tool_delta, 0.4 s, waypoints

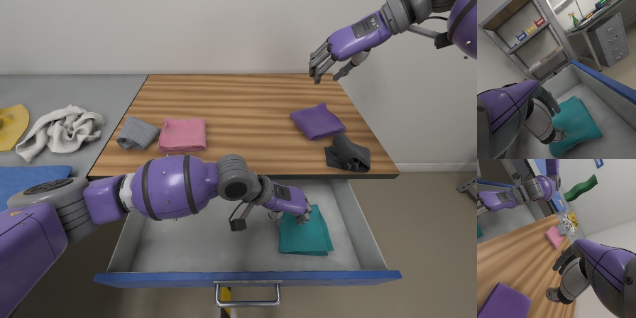R 220 228 457, -7 91 41, -99 0 -16, 35, tips 15 22 124, 21 72 125, 4 72 125, -12 72 122. L 130 473 194, 20 98 0, -98 20 0, 30, tips 15 -24 124, 21 -69 125, 4 -70 125, -12 -70 122. Base. Head 0 50. Camera 1235, 0 77 64, 100 0 0

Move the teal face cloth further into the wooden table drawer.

R500500500500500500501t500499500 L502456565488500501499t500500500i500500500m500500500r500500500 B500500500 E500499
